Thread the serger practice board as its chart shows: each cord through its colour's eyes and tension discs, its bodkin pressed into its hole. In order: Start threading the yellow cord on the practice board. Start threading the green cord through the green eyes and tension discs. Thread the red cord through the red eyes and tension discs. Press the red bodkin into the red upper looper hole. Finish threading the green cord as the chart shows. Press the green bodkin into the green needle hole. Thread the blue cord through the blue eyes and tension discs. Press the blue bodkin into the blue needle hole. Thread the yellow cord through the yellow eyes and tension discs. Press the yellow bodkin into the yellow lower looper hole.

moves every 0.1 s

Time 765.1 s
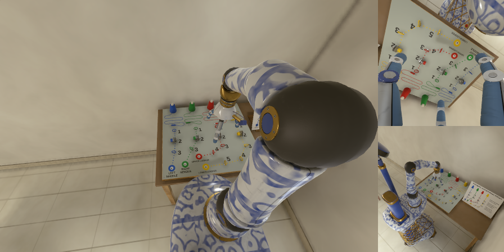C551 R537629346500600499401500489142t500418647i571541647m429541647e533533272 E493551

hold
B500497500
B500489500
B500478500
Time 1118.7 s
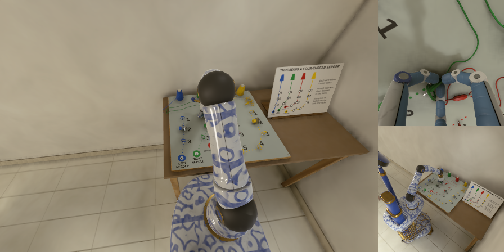C551 R526664399497598522578489561009t500487632i510505631m488506632e517557320 E493551

hold
hold
hold
hold
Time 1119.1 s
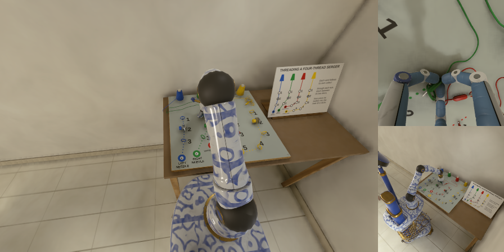C551 R526664399497598522578489561009t500487632i510505631m488506632e517557320 E493551

hold
R500501500
hold
hold
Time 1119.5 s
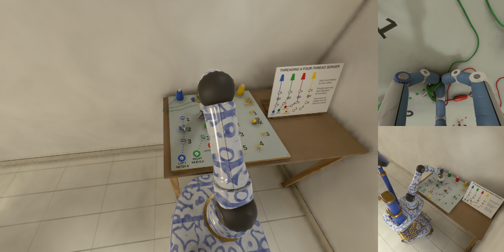C551 R526664399497598522578489561009t500487631i510505631m488506632e517557320 E493551

hold
Rm504496497
hold
hold
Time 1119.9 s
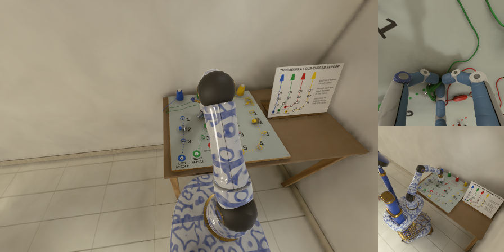C551 R526664399497598522578489561009t500487632i510505631m488506632e517557320 E493551

hold
hold
Ri497498498m505495497
Rm505495496
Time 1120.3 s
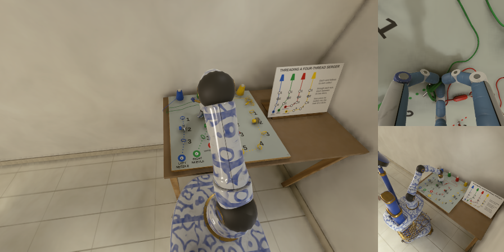C551 R526664399497598522578489561009t500487632i510505631m488506632e517557320 E493551

hold
Ri496498497
R500499499
Rt500504498
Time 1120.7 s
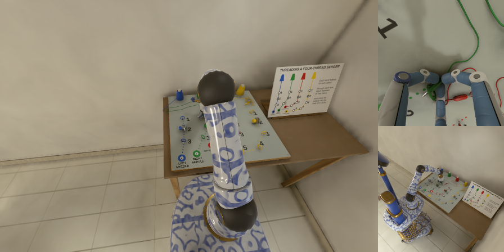C551 R526664399497598522578489561009t500487632i510504631m488506632e517557320 E493551

R500500500
hold
hold
hold
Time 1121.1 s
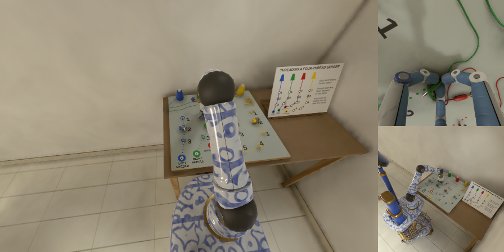C551 R526664399497598522578489561009t500487632i510505630m488506632e517557320 E493551

hold
hold
Rt500503498
Rt500501500i498499499m502498499
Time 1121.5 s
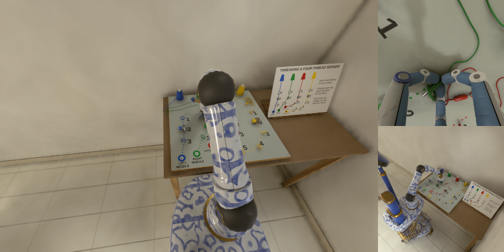C551 R526664399497598522578489561009t500487632i510504630m488506632e517557320 E493551

Rt500499500i501500500m500500501
Rt500499500i501501500m499501500
hold
hold
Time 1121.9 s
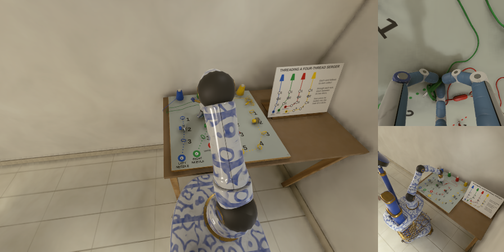C551 R526664399497598522578489561011t500486632i510505631m487507632e517557320 E493551

hold
Rm500499500
hold
hold
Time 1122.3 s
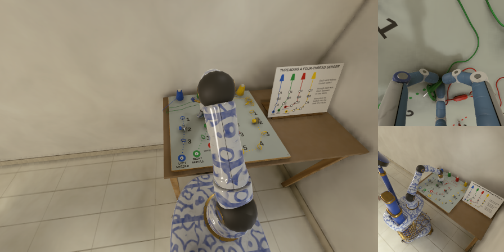C551 R526664399497598522578489561012t500486632i510505631m487507632e517557320 E493551

hold
hold
Rm501498499
Rt500499501i501501502m500500501
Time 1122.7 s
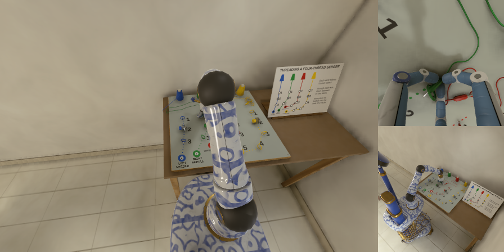C551 R526664399497598522578489561011t500486632i510505631m487507632e517557320 E493551

Rt500501500i500501501m502499499
Ri499500500
hold
hold
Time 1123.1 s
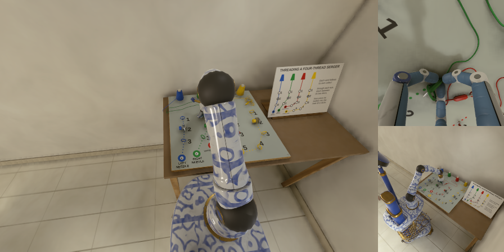C551 R526664399497598522578489561011t500486632i510506631m488507632e517557320 E493551

hold
hold
hold
hold
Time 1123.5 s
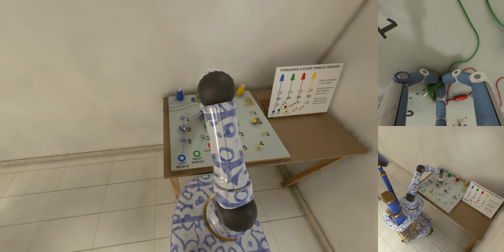C551 R526664399497598522578489561011t500486632i510506631m488507632e517557320 E493551

hold
hold
hold
hold
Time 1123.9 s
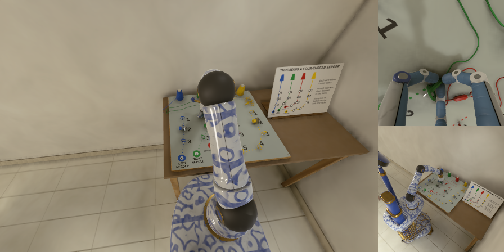C551 R526664399497598522578489561011t500486632i510506631m488507632e517557320 E493551

hold
hold
hold
hold
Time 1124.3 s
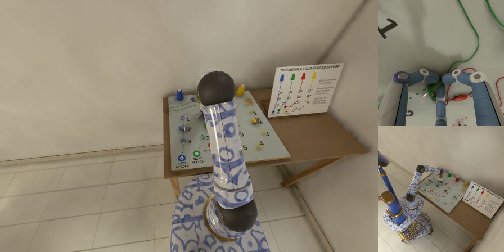C551 R526664399497598522578489561011t500486632i510506631m488507632e517557320 E493551

hold
hold
hold
Rm501499500
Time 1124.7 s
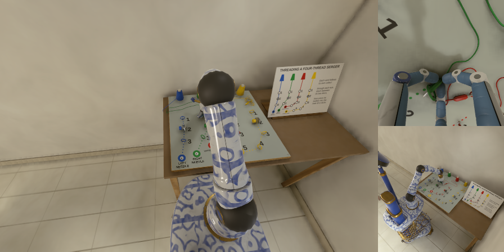C551 R526664399497598522578489561011t500486632i510506631m488507632e517557320 E493551

hold
Rt500499500m499500500
Ri501501500m499501500
Rt500498500
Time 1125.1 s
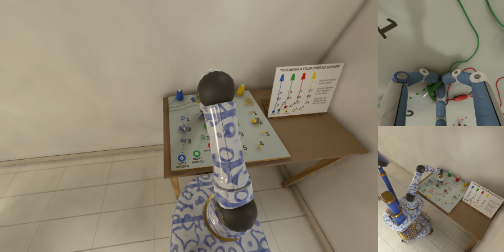C551 R526664399497598522578489561012t500485632i510506631m487508632e517557320 E493551

Rt500499500
hold
Ri502501501
Ri503501501
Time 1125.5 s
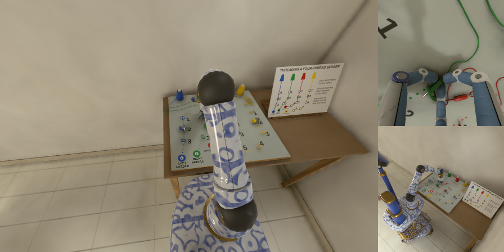C551 R526664399497598522578489561014t500484632i512507631m487508632e517557320 E493551

hold
Ri502501501
hold
hold
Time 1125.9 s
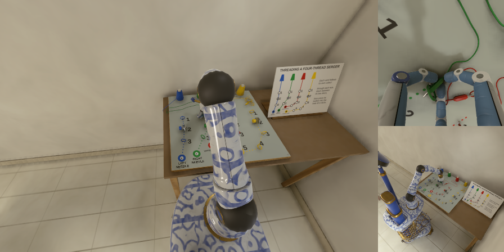C551 R526664399497598522578489561016t500484632i514508632m487508632e517557320 E493551

hold
hold
hold
hold
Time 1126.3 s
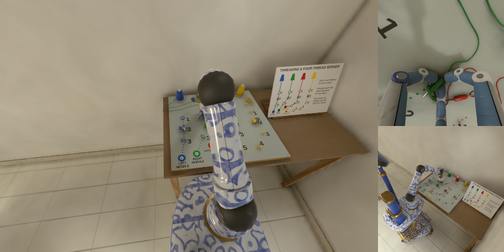C551 R526664399497598522578489561016t500484632i514508632m487508632e517557320 E493551

hold
hold
hold
hold
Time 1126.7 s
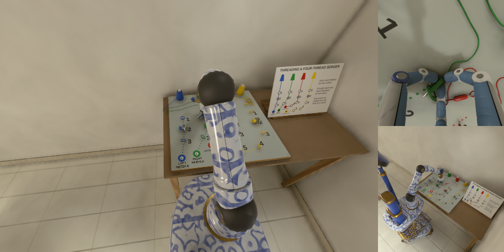C551 R526664399497598522578489561016t500484632i514508632m487508632e517557320 E493551

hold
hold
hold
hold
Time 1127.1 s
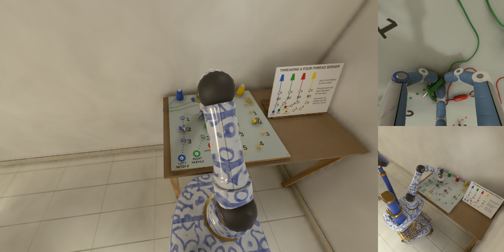C551 R526664399497598522578489561016t500484632i514508632m487508632e517557320 E493551

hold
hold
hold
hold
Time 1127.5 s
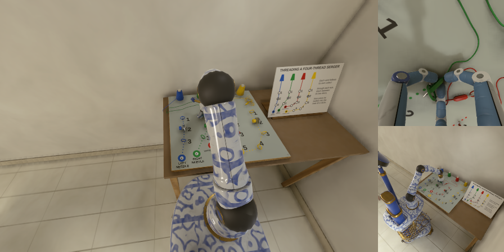C551 R526664399497598522578489561016t500484632i514508632m487508632e517557320 E493551

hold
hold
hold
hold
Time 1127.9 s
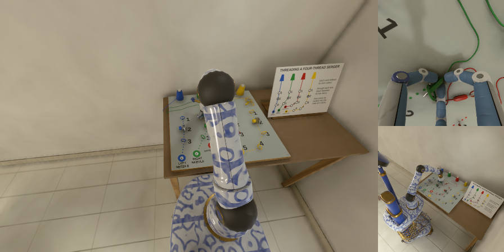C551 R526664399497598522578489561016t500484632i514508632m487508632e517557320 E493551

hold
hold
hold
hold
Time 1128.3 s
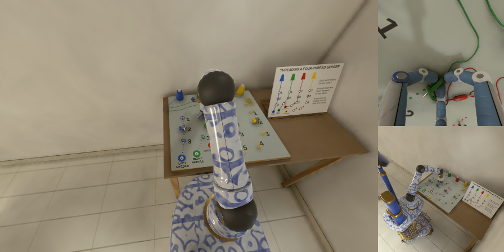C551 R526664399497598522578489561016t500484632i514508632m487508632e517557320 E493551

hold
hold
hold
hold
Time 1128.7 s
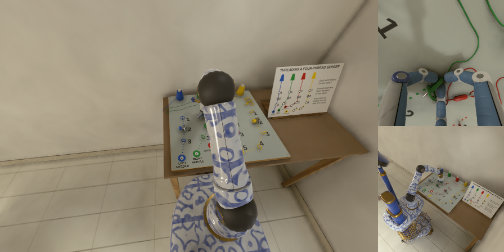C551 R526664399497598522578489561016t500484632i514508632m487508632e517557320 E493551

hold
R500494500
R500488500
R501481498500499500500t500502500i498499499m502499499
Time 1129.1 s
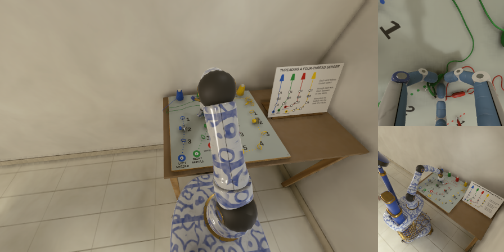C551 R526661399497598522578489561016t500484632i514508633m487508632e517556319 E493551

R502478497499497499500
R502481497497491498500e499496495
R502486498495486497500t500499501i500500501m499500501
R502490497494484496500t500499501i500500501m499500501
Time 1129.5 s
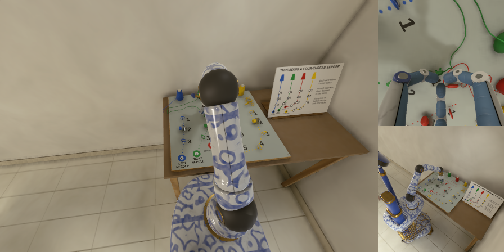C551 R528653398497599517567490573013t500486632i512507632m488507632e517553316 E493551

R502492497494484496500
R502494498494484497500
R502495498494483497500
R502496498494483498500
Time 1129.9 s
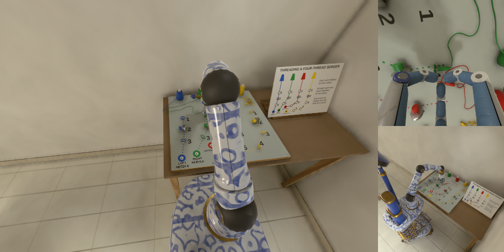C551 R528651396499600507546494589013t500485633i512507633m487507632e518555318 E493551

R501496498493484498500
R501496499493484498500
R501496498494483499500
R502497498494484500500
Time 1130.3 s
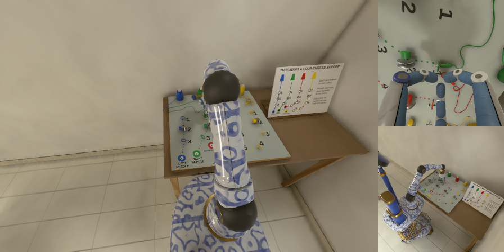C551 R529649395500600497522503597013t500485633i512507633m487507632e520557321 E493551

R502497498493484500500
R501497498493483500500
R501497498494483500500
R502497498494484501500
